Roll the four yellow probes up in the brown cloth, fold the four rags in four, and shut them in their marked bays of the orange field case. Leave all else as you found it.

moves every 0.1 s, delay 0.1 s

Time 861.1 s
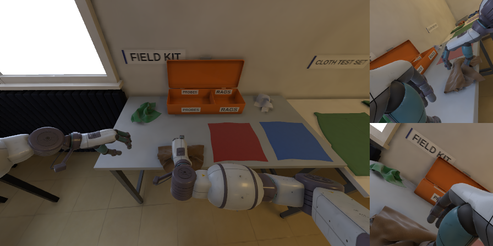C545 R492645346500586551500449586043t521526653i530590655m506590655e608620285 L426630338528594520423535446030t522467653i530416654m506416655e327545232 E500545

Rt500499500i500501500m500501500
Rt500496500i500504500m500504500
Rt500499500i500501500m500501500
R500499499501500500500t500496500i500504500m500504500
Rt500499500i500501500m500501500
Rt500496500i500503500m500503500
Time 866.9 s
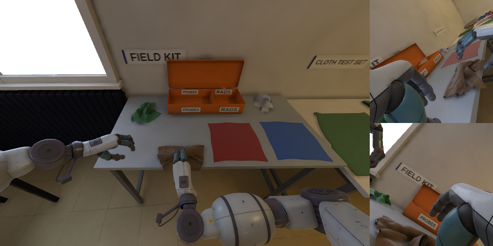C545 R494640326496562578497422562080t522507653i530608655m506608655e613624275 L431632335533591527429542444036t521470653i530413654m506414655e327548228 E500545

hold
hold
hold
Le500504497
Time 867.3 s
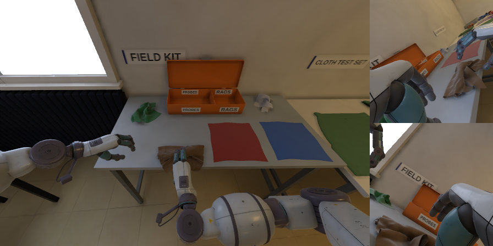C545 R494640326496562578497422562080t522507653i530608655m506608655e613624275 L431632335533591527429542444036t521470653i530413654m506414655e327549228 E500545

L500500500
hold
hold
Le500505497
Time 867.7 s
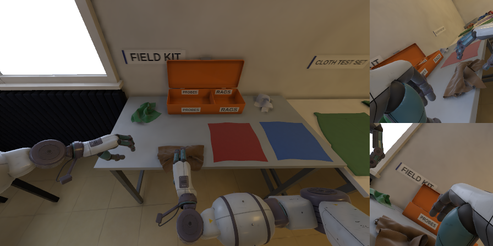C545 R494640326496562578497422562080t522507653i530608655m506608655e613624275 L431632335533591527429542444036t521470653i530413654m506414655e327550227 E500545

hold
hold
hold
Le500505497
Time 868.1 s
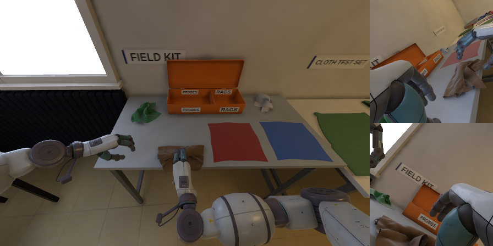C545 R494640326496562578497422562080t522507653i530608655m506608655e613624275 L431632335533591527429542444036t521470653i530413654m506414655e327551226 E500545

hold
hold
Le500505496
hold
